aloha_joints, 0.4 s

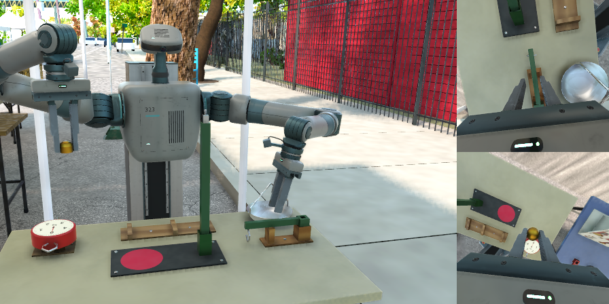R joints 120 52 -94 95 -70 107 -144, 574 -351 379, 0 0 -100, 15 -99 0, 31. L joints 82 56 -79 112 -84 85 -42, 549 263 132, -3 -23 -97, -99 12 0, 40. Torso joints 571. Base. Camera 1658 -341 641, -90 35 -26, 36 93 2
[1.430, 0.982, -1.382, 1.953, -1.467, 1.492, -0.726, 0.31, 2.089, 0.905, -1.643, 1.653, -1.218, 1.869, -2.505, 0.24, 0.571, 0.000, 0.000, 0.000]

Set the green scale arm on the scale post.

[1.454, 0.966, -1.456, 1.985, -1.625, 1.614, -0.677, 0.31, 2.090, 0.905, -1.643, 1.653, -1.218, 1.870, -2.505, 0.00, 0.571, 0.000, 0.000, 0.000]
